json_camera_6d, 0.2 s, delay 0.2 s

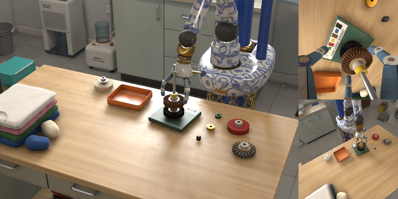R 124 -17 1959, -14 93 34, -59 20 -78, 111, tips 0 -63 147, 55 32 147, -55 32 147. Base. Camera 1105, -2 -86 -52
{"arm": {"position": [0.124, -0.017, 1.959], "rotation": [0.799, 0.306, -0.518, -0.586, 0.202, -0.784], "gripper": 0.111, "thumb": [0.000, -0.063, 0.147], "index": [0.055, 0.032, 0.147], "middle": [-0.055, 0.032, 0.147]}, "base": [0.000, 0.000, 0.000]}

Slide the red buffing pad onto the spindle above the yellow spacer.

{"arm": {"position": [0.164, -0.064, 1.958], "rotation": [0.798, 0.304, -0.520, -0.589, 0.215, -0.779], "gripper": 0.114, "thumb": [0.000, -0.065, 0.147], "index": [0.057, 0.032, 0.146], "middle": [-0.057, 0.032, 0.147]}, "base": [0.000, 0.000, 0.000]}
